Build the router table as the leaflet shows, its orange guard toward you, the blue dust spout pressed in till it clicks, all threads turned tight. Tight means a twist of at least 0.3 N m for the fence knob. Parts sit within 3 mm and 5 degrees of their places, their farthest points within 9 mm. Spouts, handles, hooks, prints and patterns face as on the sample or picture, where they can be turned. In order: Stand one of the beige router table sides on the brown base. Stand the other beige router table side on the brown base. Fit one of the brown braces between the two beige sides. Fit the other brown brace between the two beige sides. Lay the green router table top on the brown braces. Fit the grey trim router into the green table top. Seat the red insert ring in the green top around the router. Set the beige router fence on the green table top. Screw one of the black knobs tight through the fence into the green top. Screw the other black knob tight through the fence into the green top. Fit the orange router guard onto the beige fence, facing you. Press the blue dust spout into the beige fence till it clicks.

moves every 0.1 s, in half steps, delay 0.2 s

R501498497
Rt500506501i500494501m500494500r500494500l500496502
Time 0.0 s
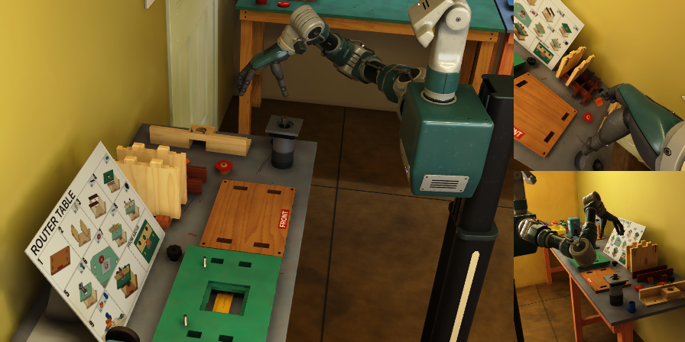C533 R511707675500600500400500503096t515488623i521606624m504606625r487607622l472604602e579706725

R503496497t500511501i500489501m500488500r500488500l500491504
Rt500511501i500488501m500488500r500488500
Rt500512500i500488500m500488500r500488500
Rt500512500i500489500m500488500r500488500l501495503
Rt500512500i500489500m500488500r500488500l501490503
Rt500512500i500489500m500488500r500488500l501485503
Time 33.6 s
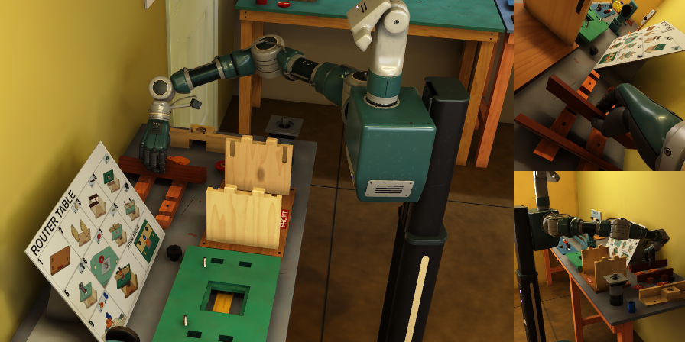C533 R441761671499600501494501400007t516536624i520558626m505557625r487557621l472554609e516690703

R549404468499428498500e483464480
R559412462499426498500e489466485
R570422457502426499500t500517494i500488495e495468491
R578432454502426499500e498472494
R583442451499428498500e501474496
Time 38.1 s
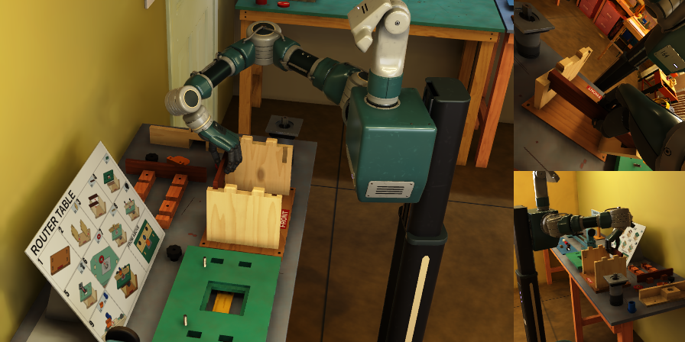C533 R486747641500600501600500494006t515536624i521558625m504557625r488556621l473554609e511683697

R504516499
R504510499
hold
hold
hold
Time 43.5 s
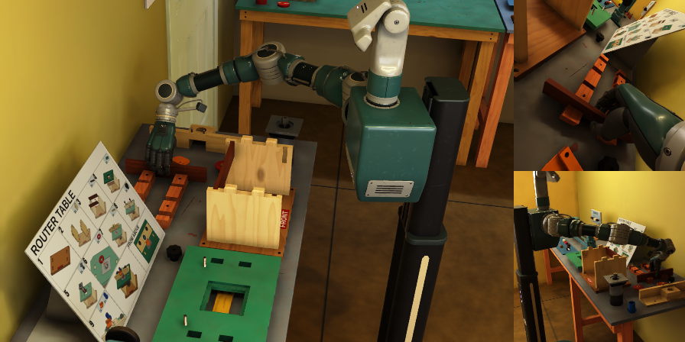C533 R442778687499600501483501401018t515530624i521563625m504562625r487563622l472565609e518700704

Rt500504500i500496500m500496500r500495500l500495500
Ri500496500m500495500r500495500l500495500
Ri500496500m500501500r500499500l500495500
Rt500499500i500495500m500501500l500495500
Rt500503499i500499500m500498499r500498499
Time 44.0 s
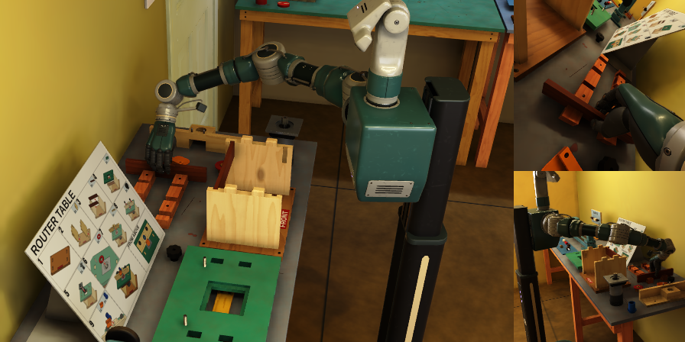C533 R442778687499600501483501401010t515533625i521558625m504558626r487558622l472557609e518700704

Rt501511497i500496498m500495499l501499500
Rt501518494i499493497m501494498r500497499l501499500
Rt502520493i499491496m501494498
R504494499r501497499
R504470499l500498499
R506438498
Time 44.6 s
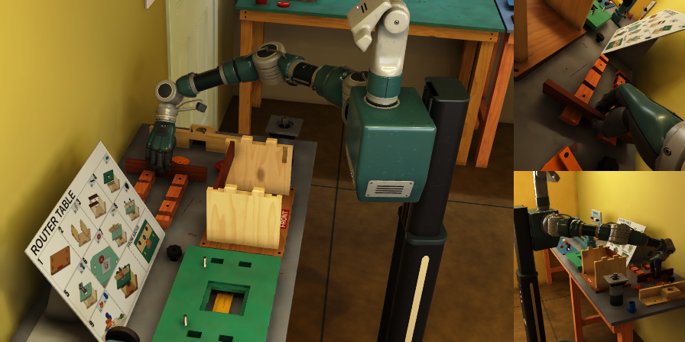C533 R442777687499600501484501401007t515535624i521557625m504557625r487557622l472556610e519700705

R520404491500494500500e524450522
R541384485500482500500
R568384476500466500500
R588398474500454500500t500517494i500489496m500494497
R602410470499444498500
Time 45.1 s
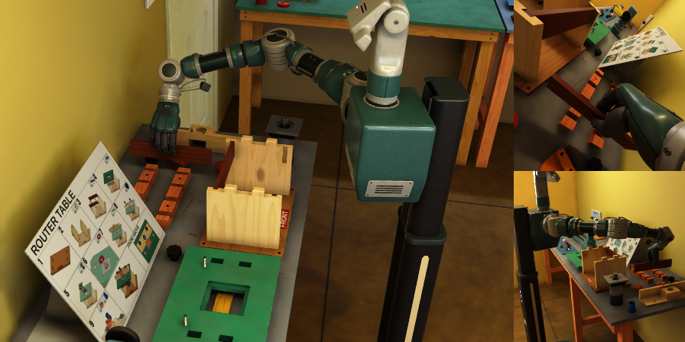C533 R450755685499600501495501400007t517536624i521558625m504557626r488556622l472554609e527689711

R607414468499440498500e543474522
R606416464499440498500e541474518
R606416462499440498500
R604416457501440497500
R601416449499440498500
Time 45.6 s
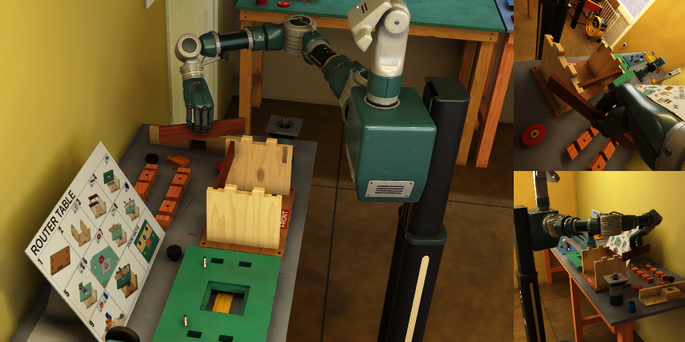C533 R475733676499600500544500410007t516536624i521558625m504557625r488556622l472554609e539683717

R598420439499440498500
R597428429499438498500
R595446415501438497500e482474489
R596468405501440497500e472472484
R594498401499440496500e459474475
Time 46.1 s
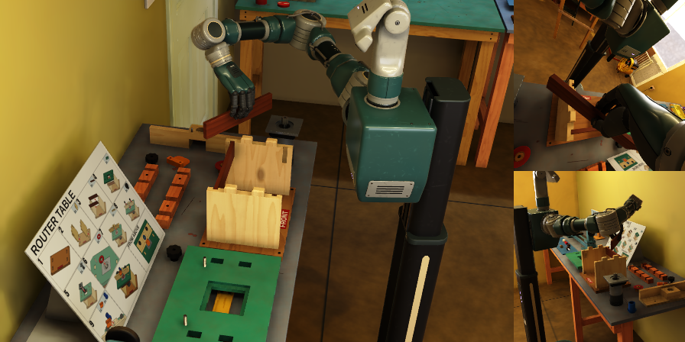C533 R500715661499600500583501445007t516536624i521558625m504557625r488556622l472554609e541678717

R591526402499442496500
R578558414499450496500
R562578430499460498500
R540580456497476499500t499517494e459518477
R522568476497488499500e478520490
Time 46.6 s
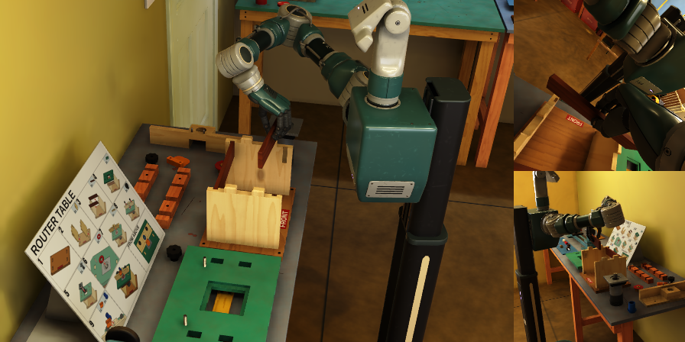C533 R520724639500600501599500487007t516536624i521558625m504557625r488556622l472554609e527675710

R510540493e496514499
R505514496
hold
hold
R503504495501500504500
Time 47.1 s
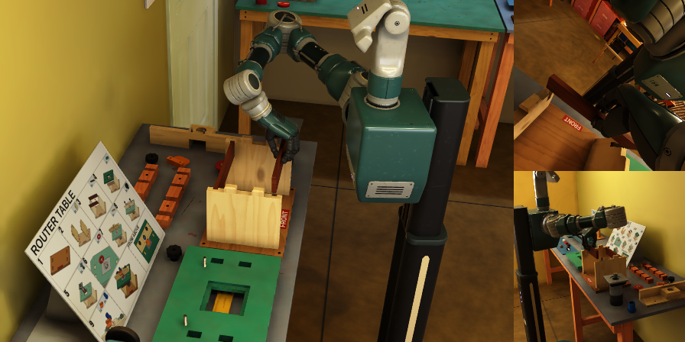C533 R522733636500600500600500492007t516535624i521558625m504557625r488556622l472554609e524677708

R503510495504498505500
R505512496
R503510497501500502500
R501506497501504502500
R501504497
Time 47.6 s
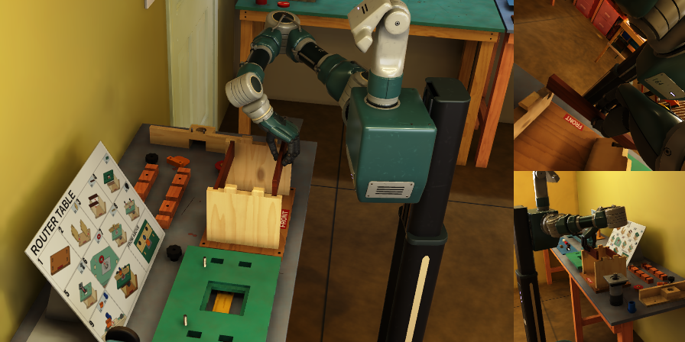C533 R523735636498600501600502493007t516535624i521558625m504557625r488556622l472554609e523678708

R502504493500498500500
R503506491500492500500
R501506491
R503508495498502501500
R503508497498506501500t498517494m500493497
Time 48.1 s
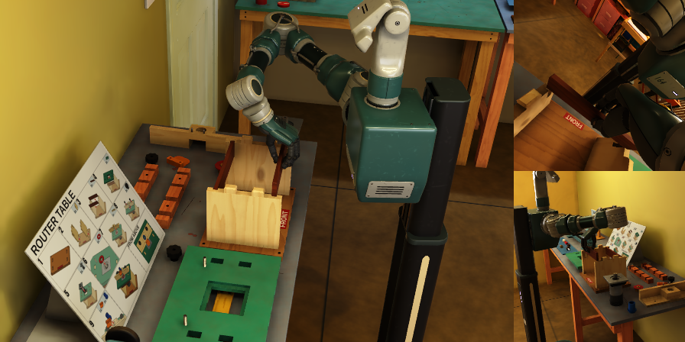C533 R522737635498600502600502495007t516535624i521558625m504557625r488555621l472554609e522678706

R506506498498506501500
R502506499498500501500
R498506501498494501500
R498506501498496501500
R502504499498500501500
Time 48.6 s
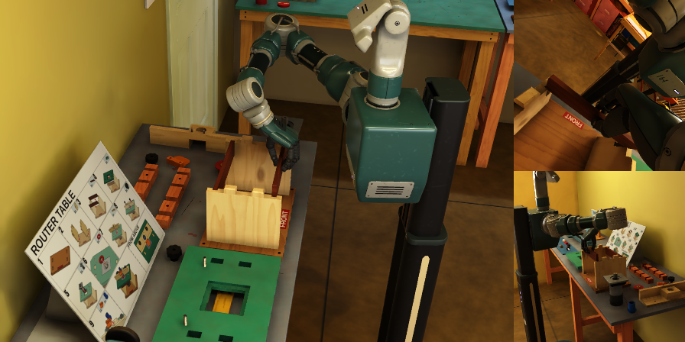C533 R522739635497600500600503494007t516535624i521557625m504556625r488555621l472554609e523680707

hold
hold
hold
R504510499496500501500t499520493i499488496m501492496r500499500
R504522501494500500500t499523491i499487495
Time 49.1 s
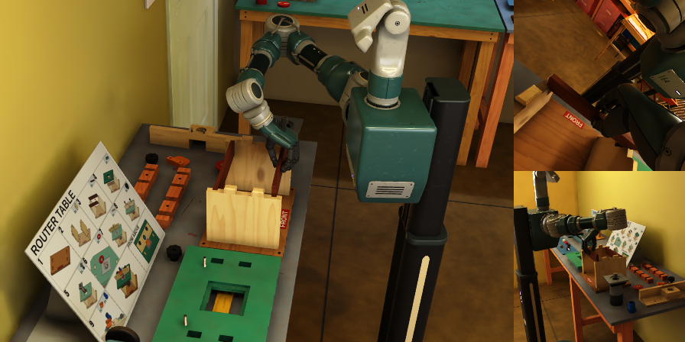C533 R522739635497600499600503494007t516535624i521558625m504556625r488555621l472554609e523680708

R503532501
R502532499i499486494m501491495r500498499
R503530497e497508499
R504524499
R502520499
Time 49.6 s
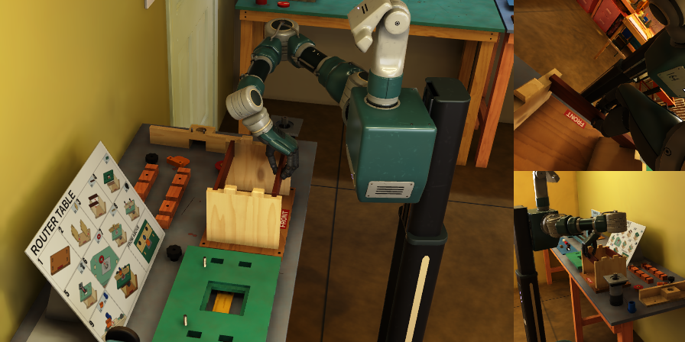C533 R523747635497600496600502493006t516535624i521557625m505556625r488555621l472554609e524684709

R502516499
hold
Rt500524490i499488495m500493497r500499500
hold
hold
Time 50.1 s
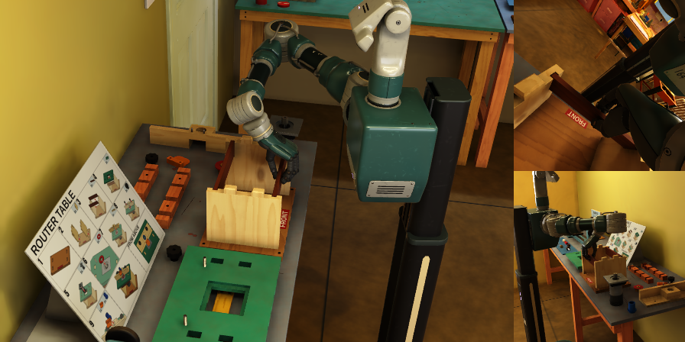C533 R523749635497600496600503494006t515535624i521557625m505556624r488555622l472554609e524684709

R501502497t500512496i500494498m500496499r500499500
R503498495t500499500i500499500m500499500r500500499
R503498495t500499500i500501500m500500499r500501500l500501500
Rt500499500i500501500m500501499r500502500l500502500
R501498497t500499500i500502500m500502500r500503500l500503500
R501494497t500498500i500503500m500503500r500503500l500504500
R502474499t500492500i500509500m500509501r500510500l500512500
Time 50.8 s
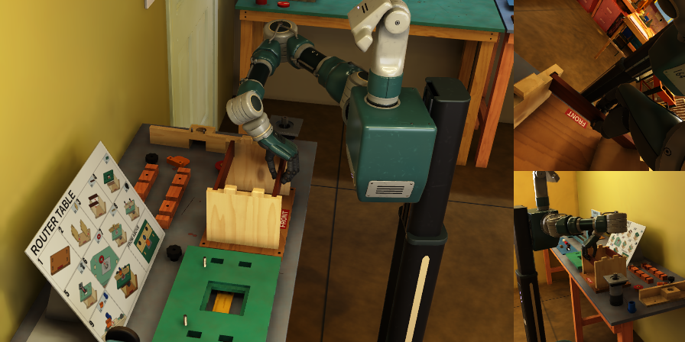C533 R523749635497600496600503494011t516532624i521559625m505557624r488557621l472556609e524684709

R500450494t500487500i500514500m500515501r500512500l500514501
R487428473499502503500t500484500i500517501m500516501r500516500l499517501e489464487
R469422447497502505500t500483500i500518500m499518500r500517501l499520500e466454467
R451438419496504508500t500483500i500518500m499519500r500520500l499521498e441460441
R439460402497506509500t500482500i500518500m499519500r500521500l500519496e431468428
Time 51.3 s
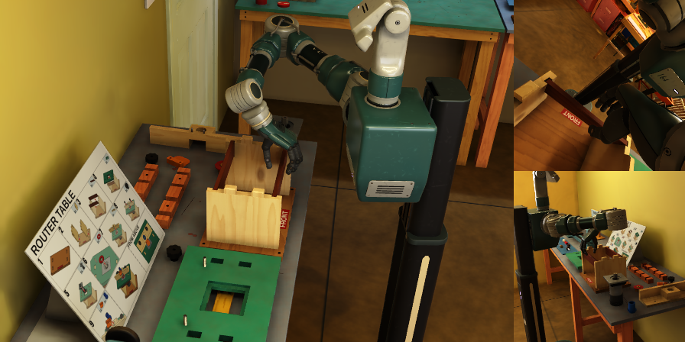C533 R520735630495600495600504493048t515515625i521579626m505577625r487576622l472578610e521678706

R435480393495508510500t500482500i500518500m500518500r500520499l501516495e430476419
R434490391495508512500t500485499m500516500r500516500l501512495e435482416
R436500392495506512500i499507499r500510500e441488414
R436508392495506512500t500496499l500503498e446494410
R435516393495506510500i500502499e450506409
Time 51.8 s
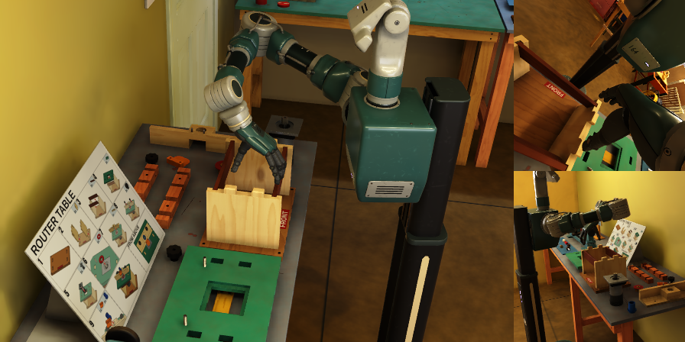C533 R502730604487599492598512487096t515490624i521603625m504604626r487605622l472603603e503671684

R432522391496504508500e453510399
R433530393
R433536395
R437546400
R438556404e478540392
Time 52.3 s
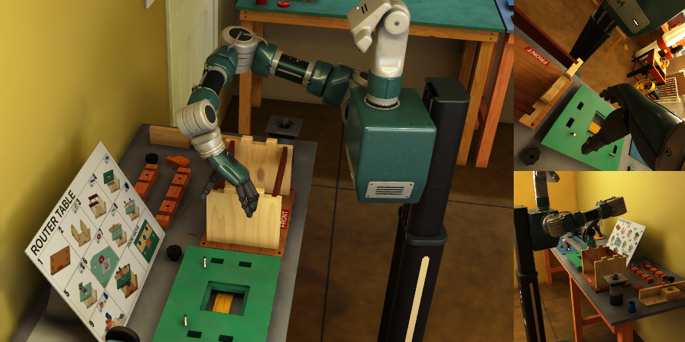C533 R484735577482598491597517484096t515489623i521605624m504606626r487606622l473600604e491675658

R442572411e486544391
R449582418
R458596434e499580416
R468600451
R481592474e509596462
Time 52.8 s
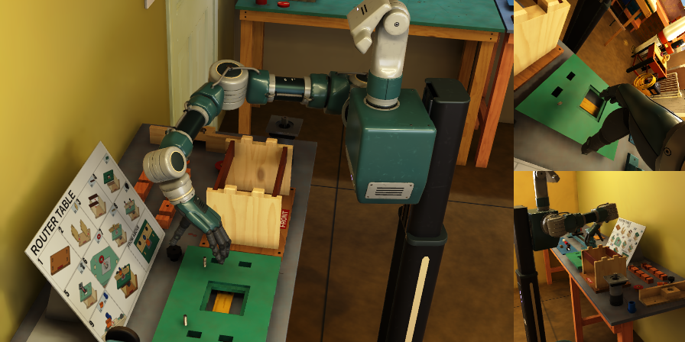C533 R470753556482598491597517484096t515488623i521605624m504606626r487606622l473600604e488688632

R493572490e511590482
R497542499
hold
hold
R504500501501500502500
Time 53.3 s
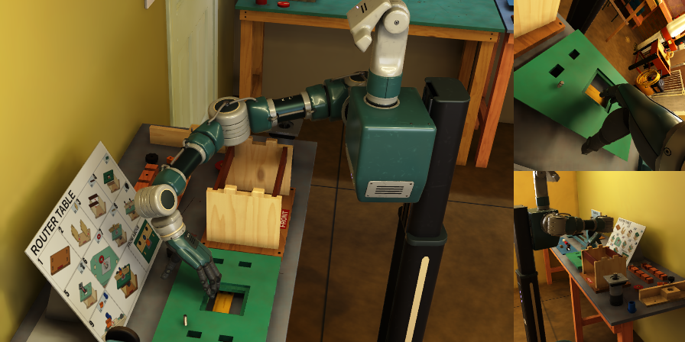C533 R467768552481598491597517484096t515489623i521605624m504606626r487606622l473600604e490704626

R503500501
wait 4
R503500501
hold
R503500501
hold
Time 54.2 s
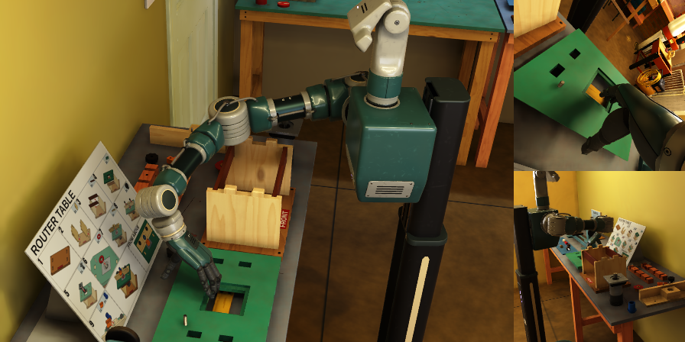C533 R467769552481598491597518484096t515489623i521605624m504606626r487606622l473600604e490704626

hold
R503522501e504522499
R503544501e510544497
R503556501
R502546499498502501500
R504530499
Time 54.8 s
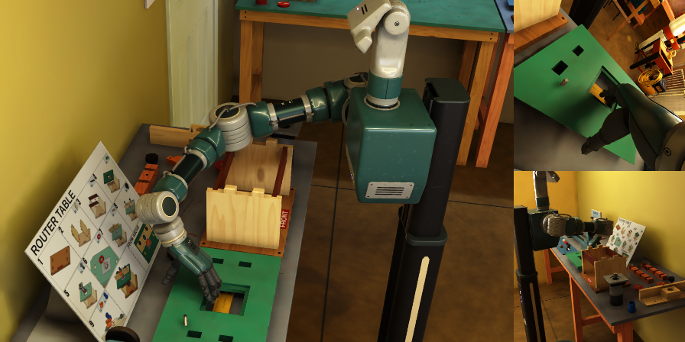C533 R467776553481598491597518484096t515489623i521605624m504606626r487606622l473600604e491710626

hold
hold
hold
Rt500505501i500490501m500495500r500495500l499494503
Rt500510501i500485501m500490500r500489500l500489505
Rt500511501i500486501m500489500r500489500l500490504
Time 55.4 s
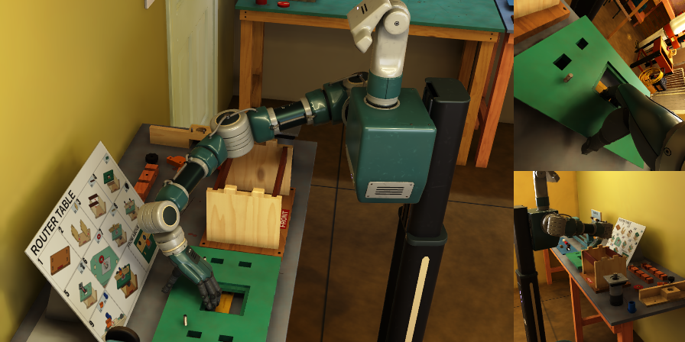C533 R467780553480598491597518483096t515489623i521604624m504606626r487606622l473600605e492712626

Rt500505501i500501501m500489500r500489500l500495502
Rt500503501i500498501m500499500r500501500l500501500
Rt500521502i499488501m500499500r500498500l500502499
Rt501540500i499477500m500495500r500496500
Rt502553494i499472498m500489499r501494501
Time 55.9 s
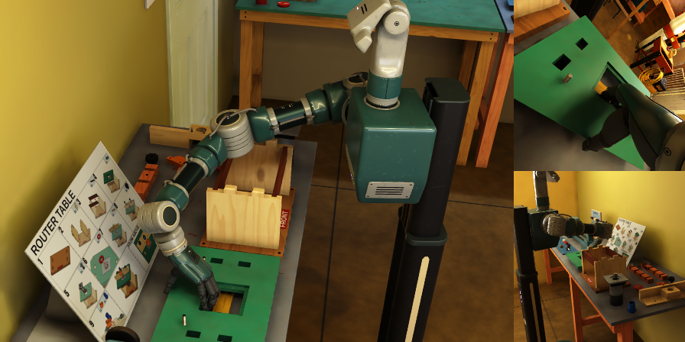C533 R467780553480598490597518483086t516494624i521595626m504595626r487597622l473590609e492712626

R502488499t502551494i499471498m500488499r501492501
R502468499l499502499
R502450499t501548494i499470499
R504442501r500492501
R504454501
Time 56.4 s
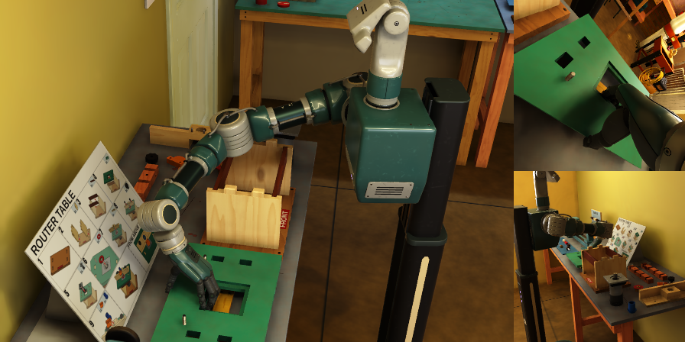C533 R467775553480597491597519483082t516498625i521595625m504595625r488597622l473588610e491710627

hold
R502492499
hold
hold
R503468501
